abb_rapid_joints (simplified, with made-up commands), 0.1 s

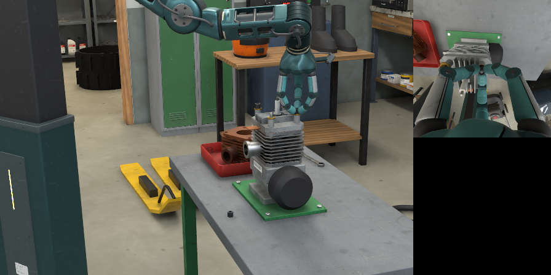R joints 67 49 45 40 -93 92, 360 -471 257, 0 0 -100, -92 -40 0, 9, tips 0 -14 150, 10 6 150, -11 6 151. Torso joints 828. Base. Camera -1030 -1164 664, 78 55 -30, 57 -82 -3
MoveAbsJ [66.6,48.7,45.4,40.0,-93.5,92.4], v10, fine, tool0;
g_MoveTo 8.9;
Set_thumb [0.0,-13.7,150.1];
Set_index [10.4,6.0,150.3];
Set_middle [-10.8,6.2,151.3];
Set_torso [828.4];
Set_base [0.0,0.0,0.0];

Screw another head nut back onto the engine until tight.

MoveAbsJ [66.3,43.2,56.8,38.0,-87.4,109.0], v500, fine, tool0;
g_MoveTo 0.0;
Set_thumb [0.0,-6.5,146.6];
Set_index [-0.1,-0.5,143.9];
Set_middle [2.5,-1.8,143.3];
